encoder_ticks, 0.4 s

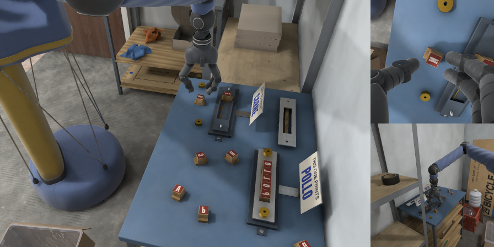R joints -20 103 5 123 -71 2 153, 498 -585 74, -1 1 -100, 90 -44 -1, 40, tips 0 -32 177, 15 30 178, -15 31 178. Torso joints 683. Base. Camera 34 -1345 761, 33 63 -70, 88 -47 -1
1826,3220,2099,3453,1244,2071,3783,40,0,-32,177,15,30,178,-15,31,178,683,0,0,2048

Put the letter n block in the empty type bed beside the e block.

1813,3223,2100,3451,1252,2067,3805,40,0,-32,177,15,30,178,-15,31,178,682,0,0,2048
